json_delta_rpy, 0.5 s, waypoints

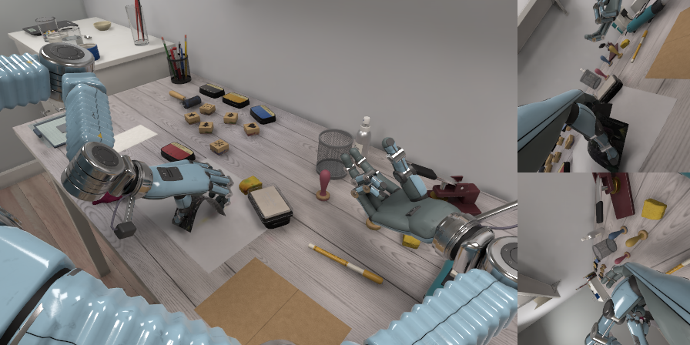R 566 -371 963, 7 72 69, 52 56 -64, 108, tips 16 23 126, 26 155 127, 7 155 127, -9 63 72, -20 61 63. L 443 -89 789, 11 24 -97, -91 42 0, 77, tips 16 -40 127, 25 -131 128, 6 -136 127, -11 -128 122, -27 -131 106. Camera 99 -498 1268, 64 48 -60, 58 -81 -3

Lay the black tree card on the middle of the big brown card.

{"right": {"position": {"x": 0.0, "y": -0.1, "z": -0.1}, "thumb": {"thumb_x": 0.2, "thumb_y": 0.6, "thumb_z": 0.0}, "index": {"index_x": -0.2, "index_y": -0.9, "index_z": 0.1}, "middle": {"middle_x": 0.0, "middle_y": 0.5, "middle_z": -0.1}, "ring": {"ring_x": -0.1, "ring_y": -0.1, "ring_z": 0.0}, "little": {"little_x": 0.9, "little_y": 0.2, "little_z": 0.1}}, "left": {"position": {"x": -20.1, "y": -51.7, "z": 0.4}, "rotation": {"roll": -0.1, "pitch": -0.2, "yaw": -13.5}, "thumb": {"thumb_x": -0.1, "thumb_y": 0.7, "thumb_z": -0.2}, "index": {"index_x": 0.0, "index_y": 1.0, "index_z": 0.1}, "middle": {"middle_x": 0.0, "middle_y": 0.2, "middle_z": 0.0}, "ring": {"ring_x": 0.0, "ring_y": 0.2, "ring_z": 0.0}, "little": {"little_x": 0.0, "little_y": 0.1, "little_z": 0.0}}}
